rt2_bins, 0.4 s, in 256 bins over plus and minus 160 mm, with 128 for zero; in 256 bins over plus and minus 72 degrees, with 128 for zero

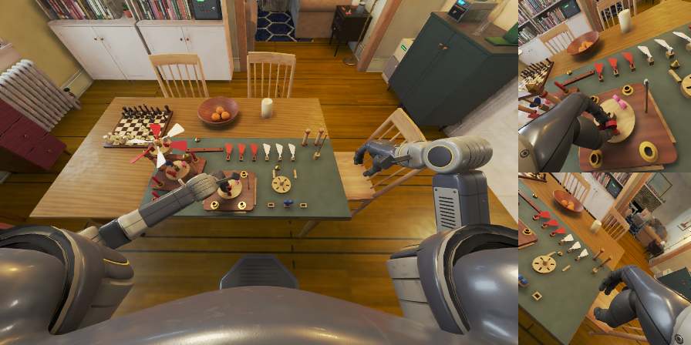R 414 -338 318, 0 0 -100, 98 18 0, 30, tips 15 24 125, 23 69 125, 7 69 126, -10 41 66, -21 39 59. L 439 141 113, -5 -21 -98, -97 -24 10, 3, tips 15 -36 124, 24 -52 126, 7 -55 125, -10 -43 56, -22 -42 51. Base. Head 0 58. Camera 102 -1 785, 53 0 -85, 0 -100 0

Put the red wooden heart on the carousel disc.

0 128 128 128 128 128 128 174 128 128 128 128 128 128 128 128 128 128 128 128 128 128 128 131 132 121 116 137 127 255 128 128 128 128 128 128 128 128 128 128 128 128 128 128 128 128 128 128 128 128
